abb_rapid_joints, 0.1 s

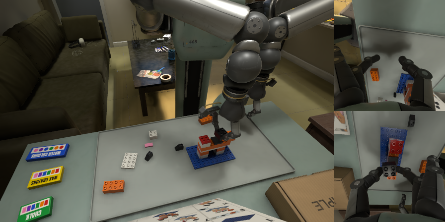R joints 118 4 -118 81 -71 33 -38, 560 -15 140, -4 -2 -100, -92 -38 5, 26, tips 0 -23 145, 23 87 141, 0 21 146, -23 84 143. L joints 118 34 -116 129 -67 15 15, 398 138 86, -5 -2 -100, 97 23 -5, 43, tips 0 31 145, 23 -103 129, 0 -30 147, -23 -100 131. Torso joints 628. Base. Camera 937 -195 560, -76 1 -65, 4 100 -3
T_ROB_R: MoveAbsJ [117.6,3.9,-118.0,80.5,-71.1,33.1,-38.1], vmax, fine, tool0;
T_ROB_R: g_MoveTo 26.2;
T_ROB_R: Set_thumb [0.0,-22.6,144.8];
T_ROB_R: Set_index [23.0,87.5,140.9];
T_ROB_R: Set_middle [0.0,21.3,146.1];
T_ROB_R: Set_ring [-23.0,84.1,143.1];
T_ROB_L: MoveAbsJ [117.8,33.6,-116.2,128.5,-67.1,14.6,15.4], vmax, fine, tool0;
T_ROB_L: g_MoveTo 43.4;
T_ROB_L: Set_thumb [0.0,31.3,145.1];
T_ROB_L: Set_index [23.0,-102.7,129.1];
T_ROB_L: Set_middle [0.0,-29.7,146.6];
T_ROB_L: Set_ring [-23.0,-100.2,131.3];
Set_torso [627.9];
Set_base [0.0,0.0,0.0];

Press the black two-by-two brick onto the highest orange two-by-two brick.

T_ROB_R: MoveAbsJ [116.8,1.3,-115.6,82.3,-70.3,31.9,-25.4], vmax, fine, tool0;
T_ROB_R: g_MoveTo 11.5;
T_ROB_R: Set_thumb [0.0,-11.7,141.2];
T_ROB_R: Set_index [23.0,87.4,141.0];
T_ROB_R: Set_middle [0.0,4.7,140.3];
T_ROB_R: Set_ring [-23.0,88.7,139.9];
T_ROB_L: MoveAbsJ [117.9,33.6,-116.1,128.5,-67.1,14.6,15.4], vmax, fine, tool0;
T_ROB_L: Set_thumb [0.0,31.2,145.2];
T_ROB_L: Set_index [23.0,-102.8,129.4];
T_ROB_L: Set_middle [0.0,-29.6,146.6];
T_ROB_L: Set_ring [-23.0,-103.8,127.7];
Set_base [-0.1,0.0,0.0];
